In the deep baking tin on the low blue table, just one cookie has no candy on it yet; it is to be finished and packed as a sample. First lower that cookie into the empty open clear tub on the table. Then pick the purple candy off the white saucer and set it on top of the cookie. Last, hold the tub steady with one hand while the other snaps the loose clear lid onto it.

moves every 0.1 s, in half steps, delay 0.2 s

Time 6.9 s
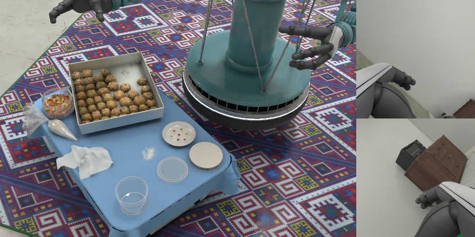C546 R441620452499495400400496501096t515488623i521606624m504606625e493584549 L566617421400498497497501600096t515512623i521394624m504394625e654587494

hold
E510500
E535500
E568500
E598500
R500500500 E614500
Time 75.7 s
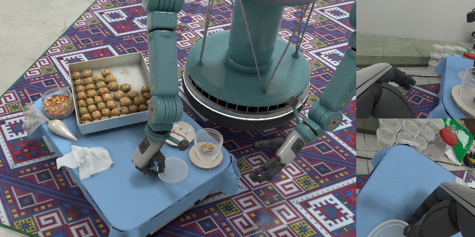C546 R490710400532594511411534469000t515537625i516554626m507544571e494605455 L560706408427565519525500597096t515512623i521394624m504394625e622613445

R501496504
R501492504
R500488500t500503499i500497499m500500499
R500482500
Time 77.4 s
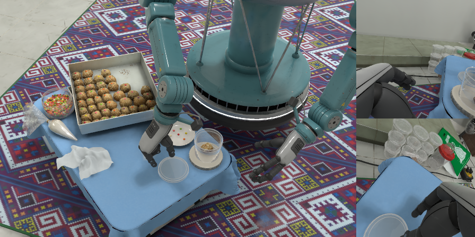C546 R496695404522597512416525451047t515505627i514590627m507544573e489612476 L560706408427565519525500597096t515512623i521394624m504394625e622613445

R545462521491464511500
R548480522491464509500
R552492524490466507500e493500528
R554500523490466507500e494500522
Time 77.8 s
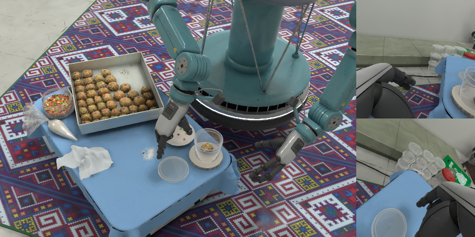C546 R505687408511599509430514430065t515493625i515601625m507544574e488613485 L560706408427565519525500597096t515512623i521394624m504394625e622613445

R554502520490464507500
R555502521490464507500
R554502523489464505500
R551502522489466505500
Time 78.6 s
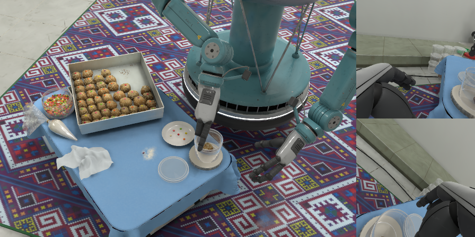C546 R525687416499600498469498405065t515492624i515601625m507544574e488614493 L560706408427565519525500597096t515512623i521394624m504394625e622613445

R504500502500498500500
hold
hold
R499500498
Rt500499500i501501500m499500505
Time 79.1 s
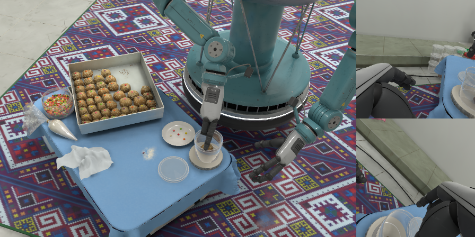C546 R527687417499600497472496404065t515492624i515601625m507544574e488614493 L561706408427565519525500597096t515512623i521394624m504394625e622613445

Rt500498499i503503499m499501520
Rt500497499i504504499m498522542
Rt500497499i505504499m498555545
Rt500497499m499554531
Ri502504499m500542511
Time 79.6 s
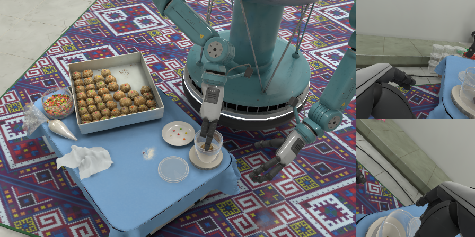C546 R527687417499600497472496404077t515490624i519602625m504562615e488614493 L561706408427565519524500597096t515512623i521394624m504394625e622613445

Rm500520500
hold
hold
hold
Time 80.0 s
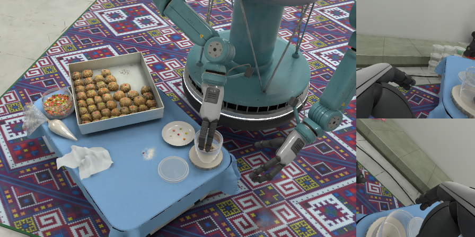C546 R526687417499600497472496404096t515488623i521606624m504605625e488614493 L560706408427565519524500597096t515512623i521394624m504394625e622613445

R500510500t500506501i500496501m500496500
R500522500m500494500
R500530500t500505501i500495501m500495500
R500530500
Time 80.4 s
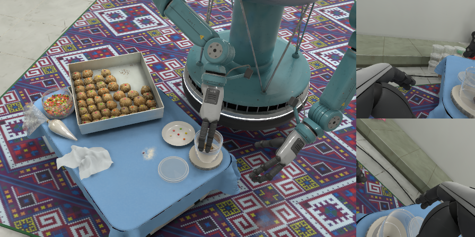C546 R526689417499600497472496404096t515492624i521602625m504603625e488614493 L560706408427565519525500597096t515512623i521394624m504394625e622613445

R500526500i500499500e505502486
R500524500
R500520500
R500518500
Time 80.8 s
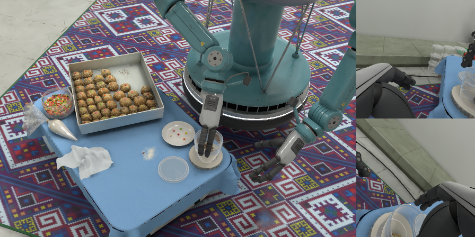C546 R526695417499600497472496404092t515493624i521600625m504601625e490614490 L560706408427565519525500597096t515512623i521394624m504394625e622613445

R500510500
hold
hold
Rt500507500i500494500m500494500
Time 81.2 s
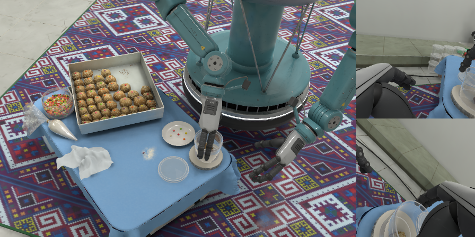C546 R527698417499600496472496404092t515493624i521600625m504601625e491614490 L561706408427565519524500597096t515512623i521394624m504394625e622613445

Rt500513500i500489500m500488500
Rt500513500i500488500m500487500
Rt500503500i500494500m500493500
Rt500504500i500499500m500501500
Rt500508501i500498501m500501500
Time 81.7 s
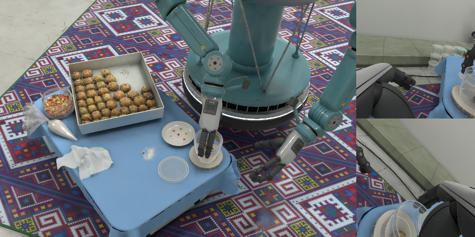C546 R527698417499600497472496404073t515503624i521591625m504590625e491614490 L561706408427565519524500597096t515512623i521394624m504394625e622613445

Ri500499500
Rt500509500i500495500m500497500
Rt501507500i500494500m500496500
hold
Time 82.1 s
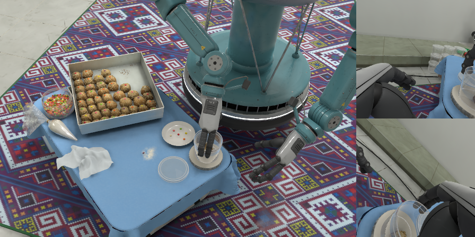C546 R527698417499600497472496404073t515505625i521592625m504592625e491614490 L560706408427565519525500597096t515512623i521394624m504394625e622613445

Rm500496500
Rt500507500
R500498500
R502496499
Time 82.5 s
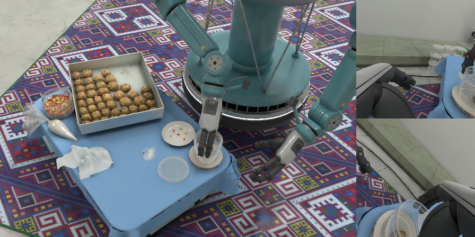C546 R526698417499600497472496404072t515504624i521591625m504591625e491614490 L560706408427565519524500597096t515512623i521394624m504394625e622613445

R506494498
R511494495
R514498495
R514502495
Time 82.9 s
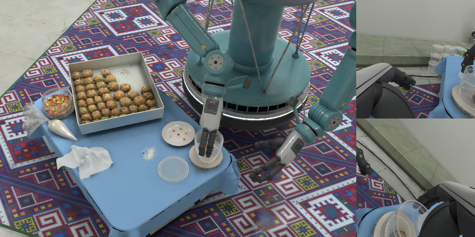C546 R528697416499600497472496404072t515504624i521591625m504591625e492614490 L560706408427565519524500597096t515512623i521394624m504394625e622613445

R509504496
R503504498
R500504500
R500504500
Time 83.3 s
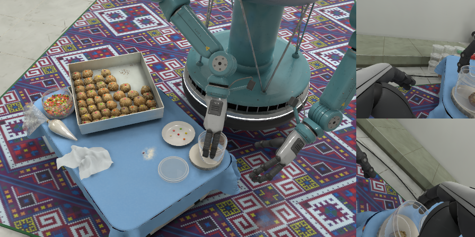C546 R530697416499600497472496404072t515504624i521591625m504591625e494614489 L560706408427565519525500597096t515512623i521394624m504394625e622613445

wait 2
Rt500506500i500496500m500498500
Rt500502500i500499500m500499500
Rt500499500i500501500m500501500
Rt500499500i500502500
Rt500498500i500502500m500502500
Rt500498500i500503500m500503500
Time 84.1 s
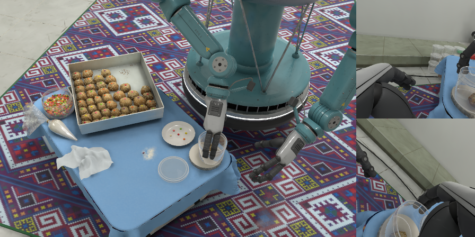C546 R530698416499600497472496404074t515503624i521592625m504592625e494614488 L561706408427565519524500597096t515512623i521394624m504394625e622613445

Rt500494500i500505500m500505500
Rt500491500i500508500m500508500
Ri500506500m500506500
Rt500496500
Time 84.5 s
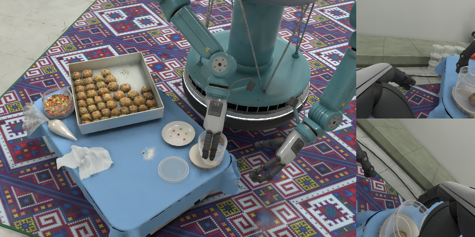C546 R530698416499600497472496404085t515497624i521598625m504597625e494614488 L560706408427565519524500597096t515512623i521394624m504394625e622613445

hold
hold
R500492500
R500480500
R498464501
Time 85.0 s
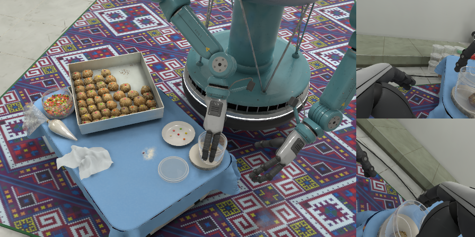C546 R530697416499600497472496404093t515493624i522601625m504600625e494614489 L560706408427565519525500597096t515512623i521394624m504394625e622613445

R496454501502500499500
R487452499504496499500
R476458501504492499500e456494505
R476470501504492499500
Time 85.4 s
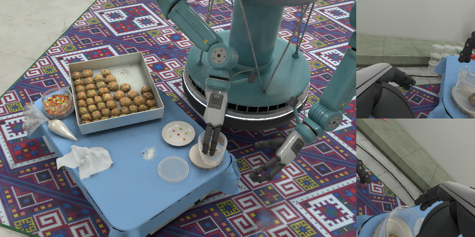C546 R528688416500600498473498404093t515493624i522601625m504600625e489614492 L561706408427565519524500597096t515512623i521394624m504394625e622613445

R481482501504494499500
R491490501
R497496500
hold
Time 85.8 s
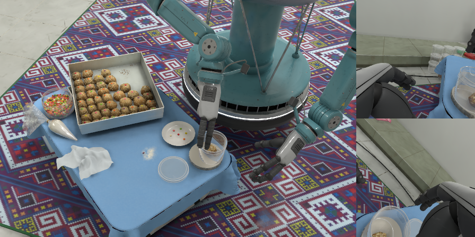C546 R524684416500600500478500403093t515493624i522601625m504600625e483613492 L561706408427565519525500597096t515512623i521394624m504394625e622613445

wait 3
Ri499500500m500494500
Rt500498500i497502500m500472493
Rt500496499i495504499m501450472
Rt500496499i495504499m502452457
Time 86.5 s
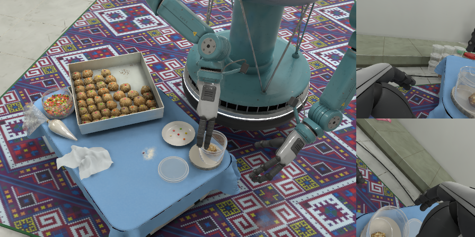C546 R524684416500600500477500403089t515492624i521602625m504592625e483613492 L560706408427565519525500597096t515512623i521394624m504394625e622613445

Rt500497499m501471460
Rm501491478
Rm501497492
Rm501499494
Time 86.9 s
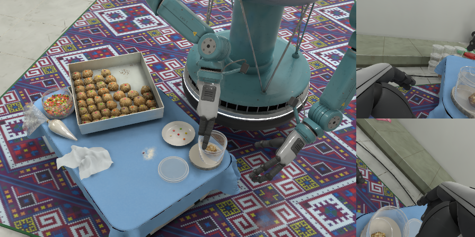C546 R524684416500600500477500403071t515488623i516604624m506544580e483613492 L560706408427565519525500597096t515512623i521394624m504394625e622613445

Rm500500495
Rt500504501i499498500
R493502500t500511502i499492501
R486502501497500500500t500515501i499488501
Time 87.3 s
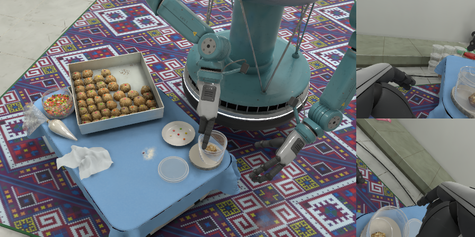C546 R524684416500600500477500403070t515489623i515603625m506544574e483613492 L560706408427565519525500597096t515512623i521394624m504394625e622613445

R475504503496500501500t500514497
R464506504494498502500t500510493i500496498
R458508503494498502500t500510487i500495492
R454508504493500500500t501510485i501491486
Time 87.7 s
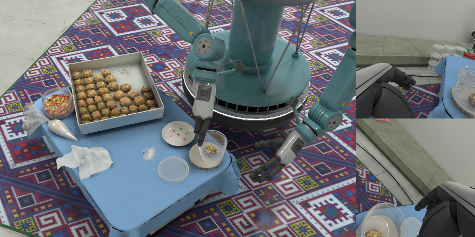C546 R519685416499600498478498402046t515506622i515590626m506544574e480612494 L560706408427565519525500597096t515512623i521394624m504394625e622613445

R455508506493500500500t501512488i501489483
R454506504491498501500t501513493i501490488
R454508504492498503500i501490494e469488508
R454510504494498502500t501511499i501490499
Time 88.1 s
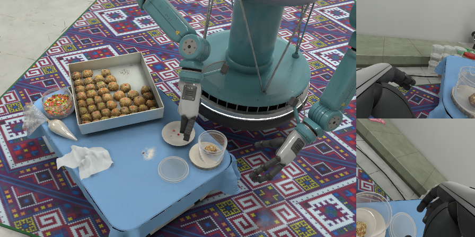C546 R510686417499600492479492403026t516519607i516577609m506544574e474610497 L561706408427565519525500597096t515512623i521394624m504394625e622613445

R455512503496498501500i501488500
R455514503496500501500t501505500i501489500
R456518505i501495500
R458520503500498500500t501504500i501496500
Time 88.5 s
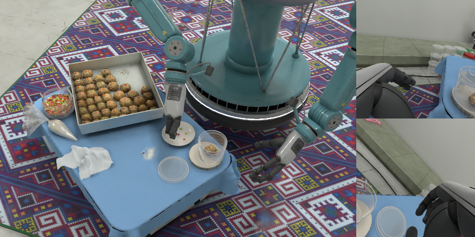C546 R500688418498599488480488403010t517530606i517565608m506544574e468608499 L561706408427565519525500597096t515512623i521394624m504394625e622613445

R460522502t500497499i501496498
R461524501t500496500i500499500
R464528502504498499500t500501500i500499500
R464532502506498498500
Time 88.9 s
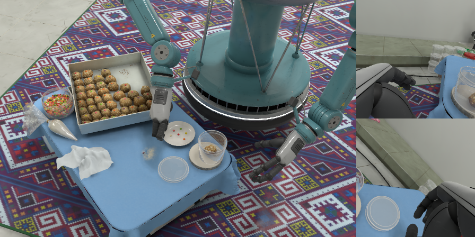C546 R492693418498599488481488403008t518529606i519560607m506544574e466607499 L560706408427565519525500597096t515512623i521394624m504394625e622613445

R466532500507500500500
R468534501509500499500t500503498i500496498
R472536498509498499500t501509496i502490495m500500497
R473534500509498499500t500501500i499500500m500500501
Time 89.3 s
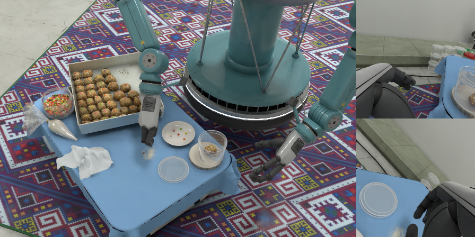C546 R484700419499600494482494402004t518533606i518560608m506544574e465606495 L560706408427565519525500597096t515512623i521394624m504394625e622613445

R480528500509500499500m500500501
R486520501
R490512500503500500500i500503501
hold
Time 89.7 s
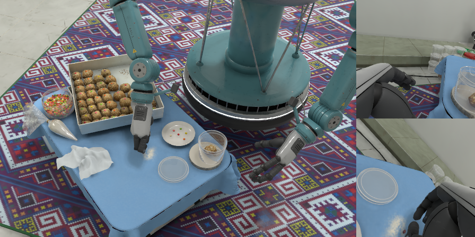C546 R480706419500600499482499402002t518534606i518559607m506544574e465607491 L560706408427565519525500597096t515512623i521394624m504394625e622613445

hold
hold
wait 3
R496506505502498499500
R491512509503496498500
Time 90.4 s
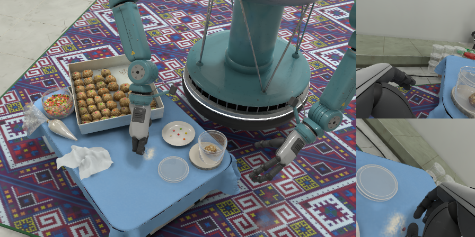C546 R479707419500600500482500402003t518534606i519560608m506544574e465607490 L561706408427565519524500597096t515512623i521394624m504394625e622613445

R488518514504494499500
R485522516504494499500
R488526514504494499500
R491526509
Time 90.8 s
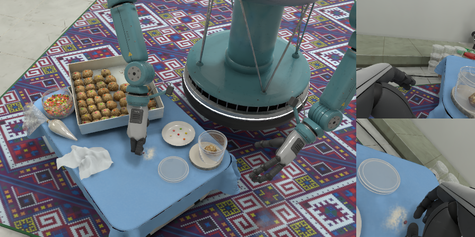C546 R477710422501600503486503401003t518534606i519560608m506544574e465607489 L560706408427565519525500597096t515512623i521394624m504394625e622613445

R499520506
R501512504
R501506502
R500502500
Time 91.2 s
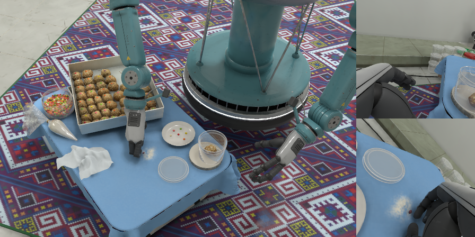C546 R476715423501600504487504401003t518534606i519560608m506544574e468608488 L560706408427565519525500597096t515512623i521394624m504394625e622613445

R502500499
R504500499
R507500500
R507498500
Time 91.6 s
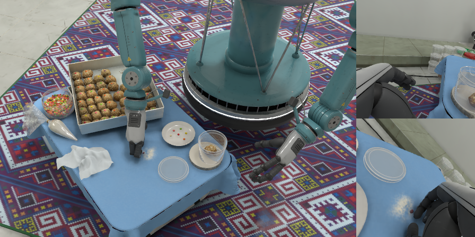C546 R476715423501600504487504401003t518534606i519560608m506544574e469608487 L561706408427565519525500597096t515512623i521394624m504394625e622613445

R508496497
R506498498
R504496499
R506494501
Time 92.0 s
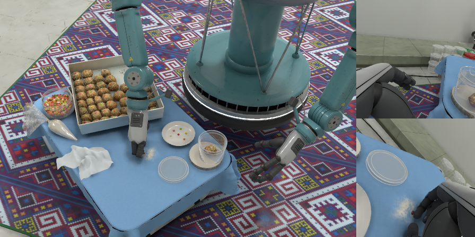C546 R478714423501600504487504401003t518534606i519560608m506544574e469608488 L561706408427565519525500597096t515512623i521394624m504394625e622613445

R504490499e482492499
R503484498e479490498
R503484490e482492496
R505484486e490494493
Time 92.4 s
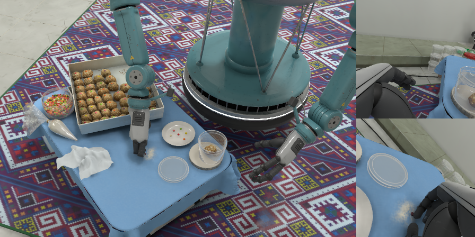C546 R479712423501600504487504401003t518534606i519560608m506544574e466607488 L561706408427565519524500597096t515512623i521394624m504394625e622613445

R507488482e492496489
R505488484e495496489
R505494489e497498492
Re499500496
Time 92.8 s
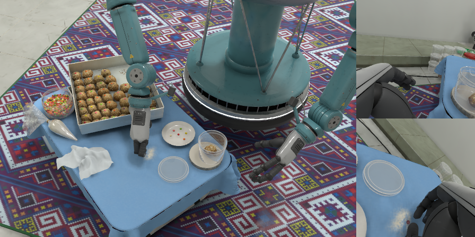C546 R480710419501600504487504401003t518534606i519560608m506544574e464606486 L561706408427565519525500597096t515512623i521394624m504394625e622613445

hold
hold
R498508497498498501500
R496514495496496505500
R498518497496496505500
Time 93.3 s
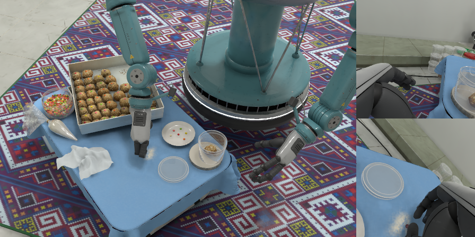C546 R480709419501600503488504401003t518534606i519560608m506544574e465606485 L560706408427565519524500597096t515512623i521394624m504394625e622613445

R499520498495498504500
R500518500
R501512502
R500508500
